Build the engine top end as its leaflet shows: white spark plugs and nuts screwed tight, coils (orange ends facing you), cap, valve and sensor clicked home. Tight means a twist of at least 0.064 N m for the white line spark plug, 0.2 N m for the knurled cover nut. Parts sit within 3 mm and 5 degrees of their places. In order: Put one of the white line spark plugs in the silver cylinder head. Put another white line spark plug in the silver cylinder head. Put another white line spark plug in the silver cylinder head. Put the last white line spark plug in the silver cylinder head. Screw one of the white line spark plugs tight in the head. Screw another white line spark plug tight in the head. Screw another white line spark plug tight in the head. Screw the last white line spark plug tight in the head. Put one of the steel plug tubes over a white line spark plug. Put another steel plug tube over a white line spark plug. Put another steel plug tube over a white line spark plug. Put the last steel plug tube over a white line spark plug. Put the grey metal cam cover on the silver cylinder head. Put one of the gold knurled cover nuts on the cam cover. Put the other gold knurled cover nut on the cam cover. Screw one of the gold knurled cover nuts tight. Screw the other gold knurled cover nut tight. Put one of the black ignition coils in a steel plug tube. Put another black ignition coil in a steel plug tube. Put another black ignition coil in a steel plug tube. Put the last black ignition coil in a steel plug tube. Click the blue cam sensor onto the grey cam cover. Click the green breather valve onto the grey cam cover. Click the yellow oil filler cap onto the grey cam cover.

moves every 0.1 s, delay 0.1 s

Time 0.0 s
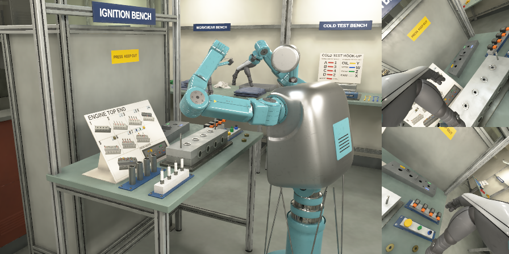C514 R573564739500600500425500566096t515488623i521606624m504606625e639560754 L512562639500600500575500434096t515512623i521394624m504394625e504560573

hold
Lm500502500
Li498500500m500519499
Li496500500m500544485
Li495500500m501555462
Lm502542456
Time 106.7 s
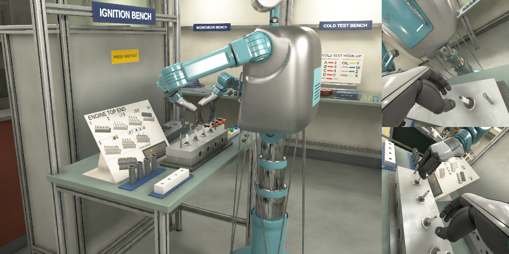C514 R520601683500600501403500477023t516528624i524565625m506566625e599568732 L499601646500600499402499482022t515472625i524435625m506435626e487537578

R503500509498450500500 L505500508501449500500
R503500509498451500500 L505500508501451500500
R503499509499452500500 L506500508501452500500e510507474
R503499507499452499500 L506500508501453500500e518524479
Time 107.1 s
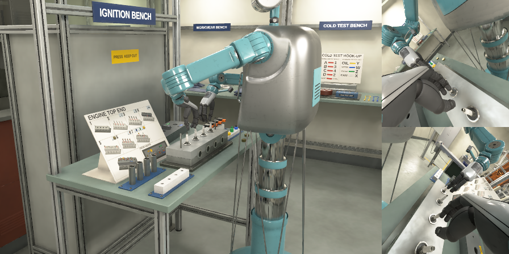C514 R522601686500600501444500417023t516528624i524565625m506566625e594555743 L501601649500600499441499419022t515472625i524435625m506435626e489538563

R503500507499452499500 L506500508501453501500e527542485
R503500507500451499500 L505500508501451501500e531547495
R504501508500449499500 L504500509501448501500
R504500508500448499500 L503499509500448501500
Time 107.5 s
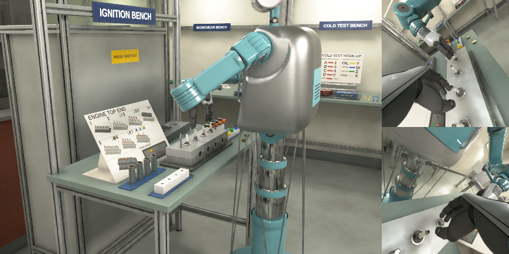C514 R523601689500600500511500401023t516528624i524565625m506566625e582551741 L503601652501600499507499400022t515472625i524435625m506435626e499552557

R504500508500449500500 L504499510500448502500
R503500508501449500500e467485480 L504500509500448502500
R504500507501448500500e466473484 L505500509500448501500
R504500507501448499500e468466487 L505500509500448501500
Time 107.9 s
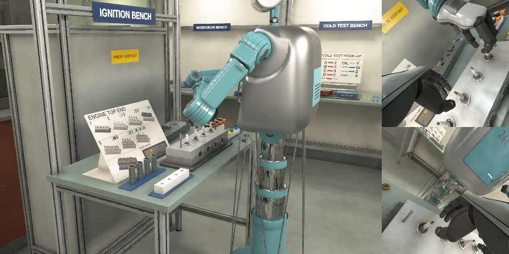C514 R525601692499600499577500436023t516528624i524565625m506566625e567546733 L505601656501600500574499433022t515472625i524435625m506435626e510568569

R503503508501455499500e475470489 L505502508499454501500
R502509506501470500500e485486490 L504509505499469501500
R501516503501484500500 L503517502499484501500
R501522500500493500500 L502523500
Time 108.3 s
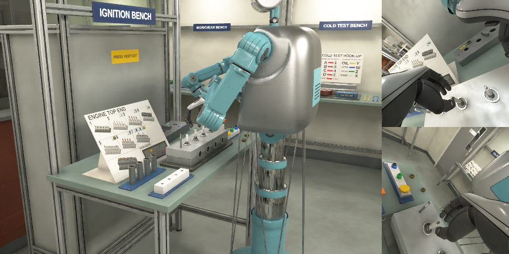C514 R526603695500600500600500493023t516528624i524565625m506566625e557535729 L506603659501600501600499490022t515472625i524435625m506435626e521576587

R500525500 L501525500
R500525500 L500525501
R500521500 L500521501
R500511500 L500511500
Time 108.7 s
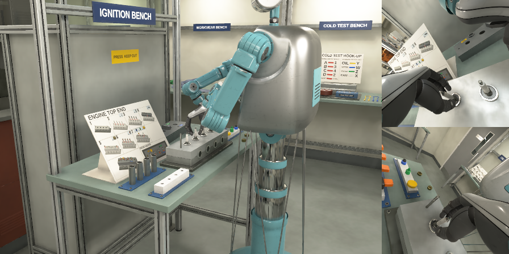C514 R526613696500600500600500500023t516528624i524565625m506566625e557539725 L507613659500600500600500495022t515472625i524435625m506435626e525578586

hold
R500500500
hold
Rt500503500i500496500m500496500 Lt500495500i499505500m500505500
Rt500504500 Lm500506500
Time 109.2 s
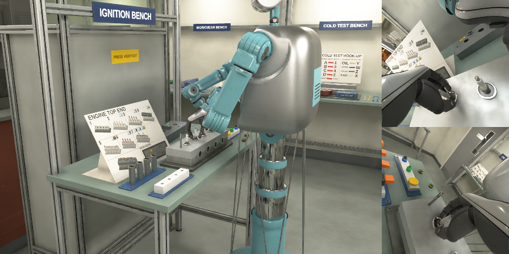C514 R526616696500600500600500500023t516528624i524565625m506566625e557541724 L507616659500600500600500495022t515472625i524435625m506435626e526579586

Ri500496500m500496500 Lt500494500i500506500m500506500
Rt499503500i500495500m500496500 Lt500495500i500506500m500506500
Rt499503500m500496500 Lt500495500i500506500m500506500
Rt500503500i500495500m500496500 Lt500499500i500506500m500501500
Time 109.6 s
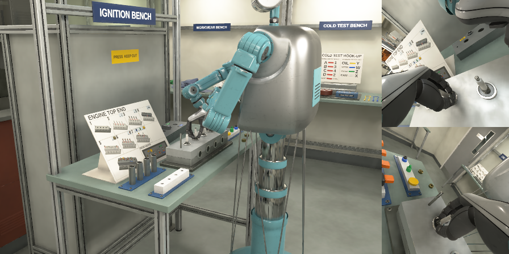C514 R526616696500600500600500499014t516532624i524561625m506561625e557541724 L507616659500600500600500495010t515466625i524441626m506441626e526579586

Rt500503500i500500499m500496500 Li500506500m500500499
Rt500499500m500496500 Lt500495498i500502499m500505498
Rm500495500 Lt500490497i499502498m500507497
Ri499500500m500495500 Lt501489497i499502498
